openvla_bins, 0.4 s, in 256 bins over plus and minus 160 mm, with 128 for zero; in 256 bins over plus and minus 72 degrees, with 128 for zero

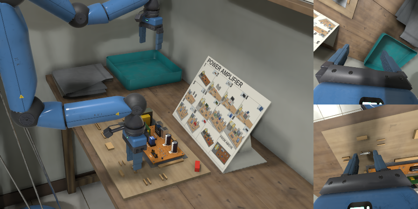R -77 195 1308, -4 87 49, -44 -46 77, 44. L -28 -268 1675, -4 87 49, -68 -39 62, 94. Base. Camera 870, 4 -87 -49

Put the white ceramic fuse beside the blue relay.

129 131 129 128 128 128 119 128 128 128 128 128 128 255 128 128 128
